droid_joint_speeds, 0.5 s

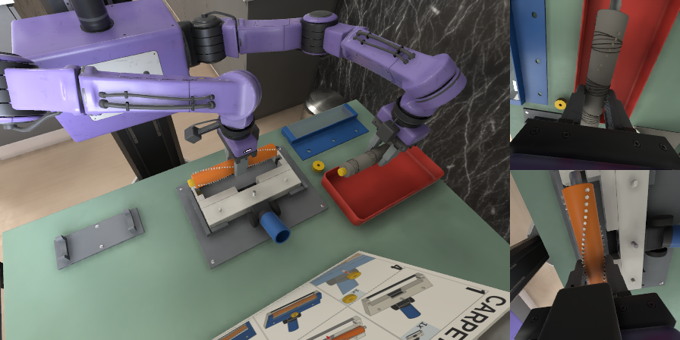R joints 123 -15 73 71 101 95 137, 397 176 82, -1 -1 -100, 100 3 -1, 34. L joints 105 67 89 73 -39 -132 -34, 531 492 105, -1 -1 -100, 100 3 -1, 34. Torso joints 601. Base. Camera 728 26 599, -48 29 -83, 46 89 5

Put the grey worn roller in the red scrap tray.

[-0.05, -0.04, -0.02, -0.02, -0.02, -0.05, 0.02, 1.00, -0.12, -0.04, -0.02, -0.21, -0.16, 0.21, -0.30, 0.75, 0.000, 0.000, 0.000, 0.000]
